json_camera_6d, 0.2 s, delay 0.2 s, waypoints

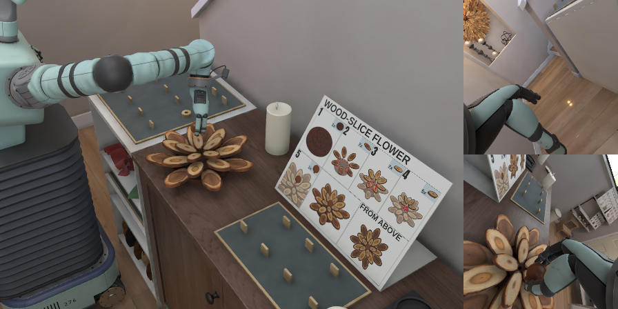R -91 -80 1490, -12 69 71, 5 72 -69, 33, tips 13 14 105, 19 58 105, 3 62 106. L -829 -371 2109, 2 78 62, -86 33 -39, 81, tips 13 10 103, 18 -89 104, 3 -90 105. Base. Camera 1816, -1 -78 -62
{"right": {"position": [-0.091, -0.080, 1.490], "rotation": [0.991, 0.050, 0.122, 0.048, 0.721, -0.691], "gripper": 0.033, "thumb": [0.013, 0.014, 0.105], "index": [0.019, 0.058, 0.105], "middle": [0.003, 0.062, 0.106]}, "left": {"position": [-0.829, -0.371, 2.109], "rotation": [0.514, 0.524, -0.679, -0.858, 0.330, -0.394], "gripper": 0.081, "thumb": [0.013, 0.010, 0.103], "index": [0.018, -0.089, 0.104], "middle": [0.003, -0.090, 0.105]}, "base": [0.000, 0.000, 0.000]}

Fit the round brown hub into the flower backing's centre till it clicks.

{"right": {"position": [-0.083, -0.042, 1.487], "rotation": [0.984, 0.025, 0.178, 0.106, 0.723, -0.683], "gripper": 0.018, "thumb": [0.014, 0.035, 0.100], "index": [0.017, 0.046, 0.102], "middle": [0.004, 0.052, 0.103]}, "left": {"position": [-0.829, -0.371, 2.110], "rotation": [0.515, 0.528, -0.675, -0.857, 0.328, -0.398], "gripper": 0.081, "thumb": [0.013, 0.010, 0.103], "index": [0.018, -0.089, 0.104], "middle": [0.003, -0.090, 0.105]}, "base": [0.000, 0.001, 0.000]}
